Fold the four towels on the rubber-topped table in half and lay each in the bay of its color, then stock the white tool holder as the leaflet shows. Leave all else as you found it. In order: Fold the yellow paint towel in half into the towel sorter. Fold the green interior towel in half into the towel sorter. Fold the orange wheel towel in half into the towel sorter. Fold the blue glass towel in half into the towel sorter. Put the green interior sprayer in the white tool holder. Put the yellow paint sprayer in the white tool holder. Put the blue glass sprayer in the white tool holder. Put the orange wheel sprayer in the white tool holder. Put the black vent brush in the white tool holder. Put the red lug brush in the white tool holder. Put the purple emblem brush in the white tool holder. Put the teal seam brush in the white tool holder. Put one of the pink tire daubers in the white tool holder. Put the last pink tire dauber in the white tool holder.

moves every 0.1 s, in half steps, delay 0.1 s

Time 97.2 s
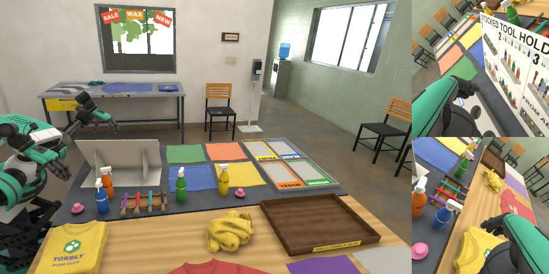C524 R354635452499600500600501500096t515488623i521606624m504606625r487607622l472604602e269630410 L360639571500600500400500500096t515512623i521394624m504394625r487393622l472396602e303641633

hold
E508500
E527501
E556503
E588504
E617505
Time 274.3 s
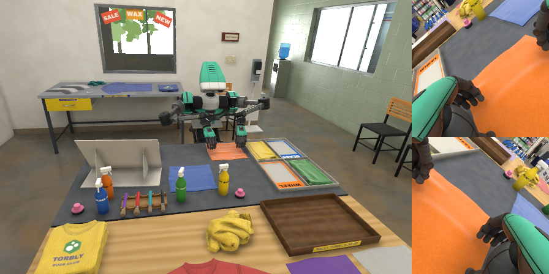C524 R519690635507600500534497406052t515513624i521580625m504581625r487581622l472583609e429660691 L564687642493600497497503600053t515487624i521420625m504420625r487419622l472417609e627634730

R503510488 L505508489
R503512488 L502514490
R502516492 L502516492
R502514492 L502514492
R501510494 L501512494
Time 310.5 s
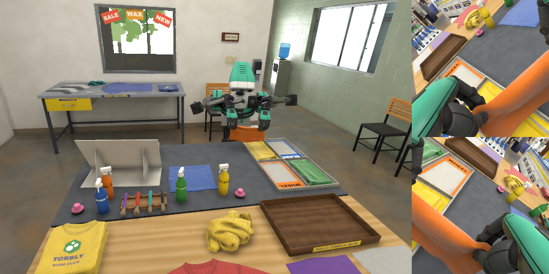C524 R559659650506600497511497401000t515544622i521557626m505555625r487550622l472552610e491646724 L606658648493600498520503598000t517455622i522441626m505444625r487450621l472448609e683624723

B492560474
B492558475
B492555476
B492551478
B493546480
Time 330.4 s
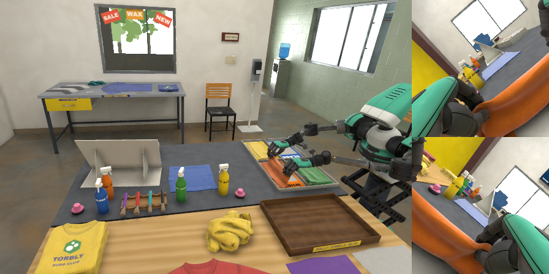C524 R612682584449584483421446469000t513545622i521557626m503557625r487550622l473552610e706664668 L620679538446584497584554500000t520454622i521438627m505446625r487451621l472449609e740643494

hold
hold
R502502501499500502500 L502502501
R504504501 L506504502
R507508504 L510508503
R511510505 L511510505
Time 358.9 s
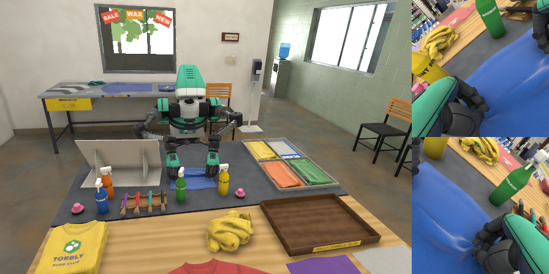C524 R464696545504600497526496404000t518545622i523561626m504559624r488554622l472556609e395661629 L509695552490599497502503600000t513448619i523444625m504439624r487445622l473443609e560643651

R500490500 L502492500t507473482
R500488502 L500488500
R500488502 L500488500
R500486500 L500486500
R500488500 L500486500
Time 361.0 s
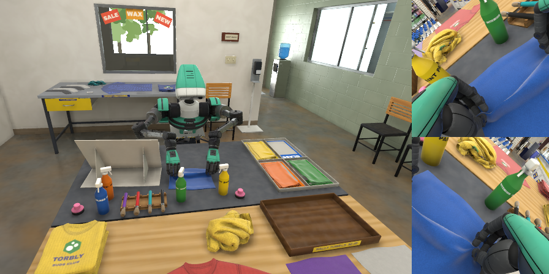C524 R464691545504600498526497403000t517544622i523561626m504557624r488556622l472558609e395659628 L509689552490599497502503600005t514461623i521442625m504440626r487441622l473439609e560640651

Rt499491502m500503501 Lt500501500
Rt500494501i499502500m500503500r500503500l500503500 Lt500500499i501498500m500497500r500497500l500498500
Rt500497500i500503500m500503500r500503500l500503500 L500502500
Lt500501500l500498500
Li500499500
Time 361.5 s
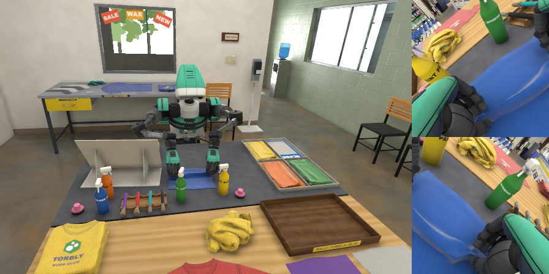C524 R464691545504600498526497403014t515532625i521561625m504561625r488562622l473563609e395659628 L509689552490599497502503600014t515468624i521439625m504439625r487438622l473436609e560640651

R500500502t500498500i500503500m500503500r500503500l500503500 Lt500503500i500497500m500497500r500497500l500497500
hold
Rt500498500
R500500500
Rt500497500i500503500m500502500r500503500l500503500 Lt500503500i500497500m500497500r500497500l500497500
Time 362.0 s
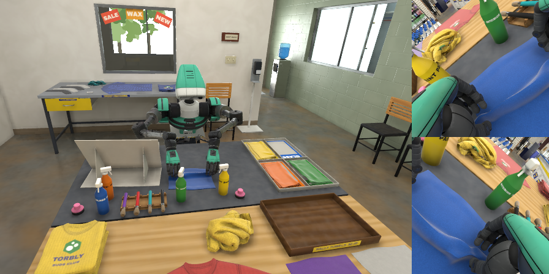C524 R464691545504600497526497403020t515529624i521565625m504565625r488565622l473567609e395659628 L509690552490599497502503600020t515471624i521436625m504435625r487435622l472433609e559640651

L500500502
Rm500502500
hold
Rt500497500i500502500m500503500r500502500l500502500 Lt500503500i500497500m500498500r500498500l500497500
Rr500503500l500503500 L500500500
Ri500502500r500502500
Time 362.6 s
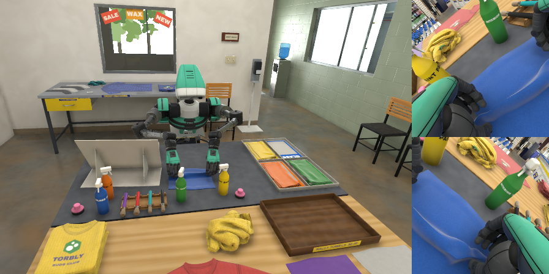C524 R464691545504600498526497403026t515526624i521568625m504568625r488568622l473570609e395659628 L509690552490599497502503600027t515474624i521432625m504432625r487431622l472430609e560640651

L500500500
R500500502t500497500i500503500m500503500r500502500l500502500 Lt500503500i500497500m500497500r500497500l500497500
Rr500503500l500503500
L500500498m500497500r500497500
R500500502t500496500i500503500m500503500r500504500l500503500 L498500498t500503500i500497500m500497500r500497500l500497500
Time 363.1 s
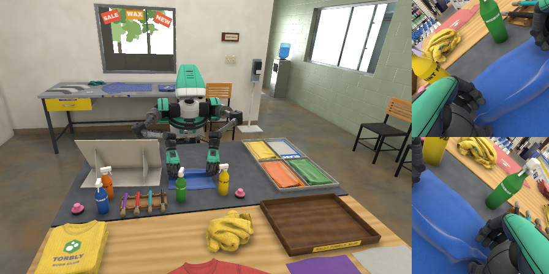C524 R464691545504600497526497403035t515522624i521572625m504572625r488573622l473575610e395659628 L509690552490599497502503600036t515478624i521428625m504428625r487427622l472425609e559640651

R500502502r500502500 L498500498t500503500m500497500r500497500
Rt501495500i500505500m500505500r500504500l500504500 L499500496t500505500i500496500m500496500r500496500l500496500
Rt501498500i500502500m500502500r500502500l500502500 Lt500503500
R500500502t500495500i500505500m500505500r500505500l500505500 L498500498t500505500i500495500m500495500r500495500l500495500
R500502502t500498500i500502500m500502500r500502500l500503500 L498502498t500502500i500498500m500498500r500498500l500498500
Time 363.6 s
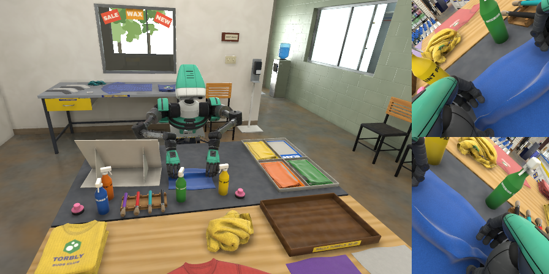C524 R464692545504600498526497403044t515517624i521577625m504577625r487577622l473579610e395659628 L509690551490599497502503600045t515483624i521423625m504423625r487422622l472420609e558640651

Rt500494500i500505500m500505500r500505500l500506500 Lt500505500i500495500m500495500r500495500l500495500
Rt500498500i500502500m500502500r500502500l500502500 L500500498t500502500i500498500m500498500r500498500l500498500
R500500502t500494500i500506500m500506500r500506500l500505500 Lt500506500i500495500m500495500r500494500l501497500
Lm500496500l500497500
Ll500497500
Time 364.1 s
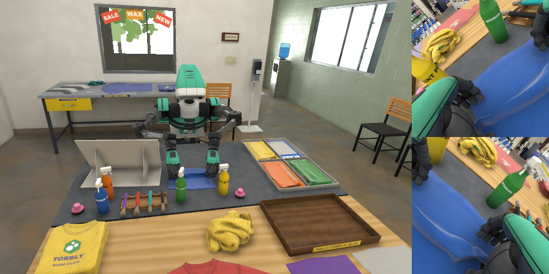C524 R464692546504600498526497403058t515511624i521583625m503584625r487584622l472587610e395660629 L509691550490599497502503600058t514489624i522417625m504417625r487416622l473415610e558641650

Rl500501499
Rl500500499 L500500500
hold
hold
L500498500
Rl500500501
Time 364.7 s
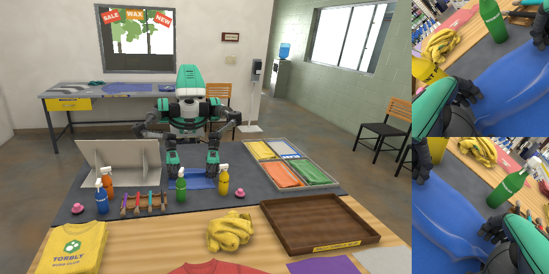C524 R464692546504600498526497403062t515508624i521585625m503586625r487586622l472588609e395660629 L509691550490599497502503600061t514492624i522415625m504415625r487414622l472412610e558641650

hold
hold
R500502502 L500502500
R500506502 L498506500
R500510500 L498510498
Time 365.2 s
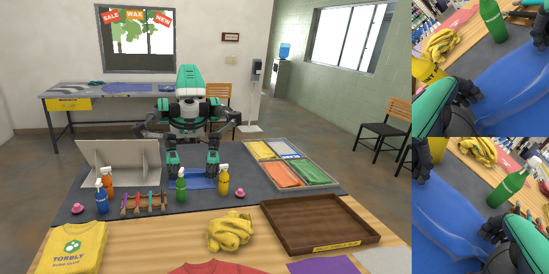C524 R464693546504600497526497403062t515508624i521585625m503586625r487586622l472588610e395660629 L509691550490599497502503600061t514492624i522415625m504415625r487414622l472412610e558641650

R500510500 L499510496
R500508502 L498508498
R500508502 L498508498
R500508500 L500508500
R500508500 L500508500
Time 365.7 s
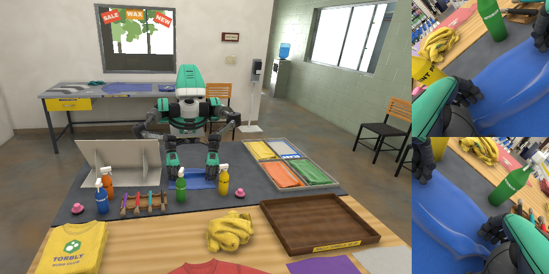C524 R464695546504600498526497403062t515508624i521585625m503586625r487586622l472588610e394661629 L508694549490599497502503600061t514492624i522415625m504415625r487414622l472412610e556642650

R500508500 L500508500
R500508502 L500508500
R500510500 L500510502t501500500
R500512500 L500512500
R500512500 L500512500t501500501
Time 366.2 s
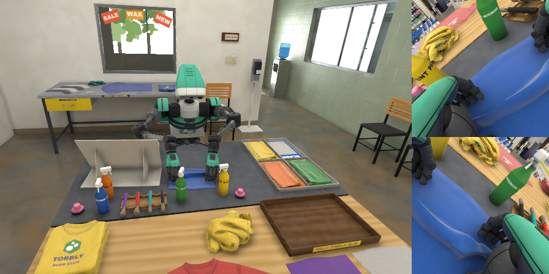C524 R464697546504600497526496403062t514508624i521585625m503586625r487586622l472588610e395662629 L509695549490599497502504600061t515491624i522415625m504414625r487414622l472412610e556643650

hold
Rm501499500
Rt501499501
Rt501501501i500498501m500498500r500498500 Lt501499500i499501500m500502500r500502500l500502500
Rt501506500i500496500r500494500l500494500 Lt501492500i499505500r500506500l500506500
Rt501513499i500493500m500497500 Lt501483499i499509500m500505500
Rt502520497i500491499m500495499l500496499 Lt502476497i500512499m500507499r500505500l500503499
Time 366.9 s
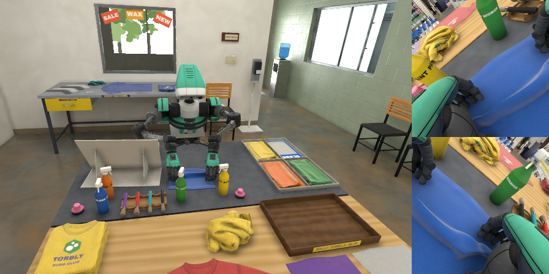C524 R464697546504600498526497403058t514510624i521582625m504585626r487582622l472584610e395662629 L509695550490599497502503600058t515490625i521418625m504415625r487418622l472417610e556643650

Rt502523497i500490499m500493499r500497500l500498499 Lt502476496i500510499m500508499r500504500l500503500
Rt502518498m500494499r500495500l500496500 Lt502482497m500508499r500506500l500505500
Rt501510499m500495500r500493500l500494500 Lt500492499i500504500m500508500r500508500l500508500
Rt501506499i500499500r500494500l500494500 Lt499501501i500502500r500508500l500508500
Rt500504500i500501501r500496500l500495500 L500510500t499503501r500507500
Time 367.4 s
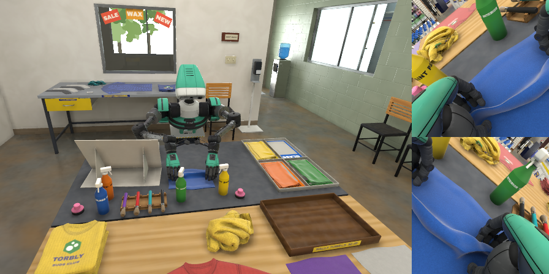C524 R464697546504600498526497403038t515521624i521571624m504577625r487574622l472576609e395662629 L508695549490599496502504600029t516471623i521430625m504422625r487426622l472426609e556644650

Rt500503500r500497500 Lt499503501m500506500r500505500l500504500
Rt500503500 Lt499503501m500505500
Rt500501500i500503500m500500501r500502500l500502500 Lt499506501i500497501m500503500r500499500l500498500
Rt500497500i500506500m500502500r500507500l500506500 Lt499511501i500493501m500499500r500492500l500492500
Rt500494500i500507500m500504500r500509500l500509500 Lt499514501i500490500m500497500r500489500l500488500
Rt500493501i500505500 Lt499515501i500491500m500497500r500489500
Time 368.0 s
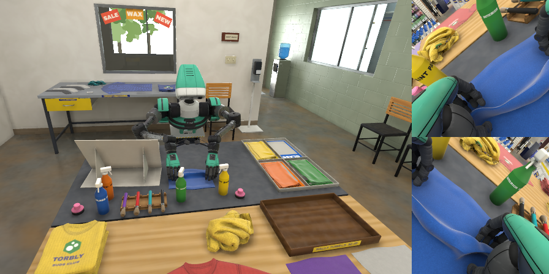C524 R464697546504600498526497403041t515520624i521575625m504576625r487574622l472576609e395662629 L508695549490599496502504600032t516473623i521428625m504423625r487429622l472427609e556643650

Rt500493501i500503500m500503500 Lt499515501i501493500m500497500r501492499
Rt500492501 Lt499516501m500496501
Rr500501500 Lt499517501i500499500
Rt500491500 Lt498517501i500501500m500496501r500501500
Rt500490500 Lt498517501m500496501
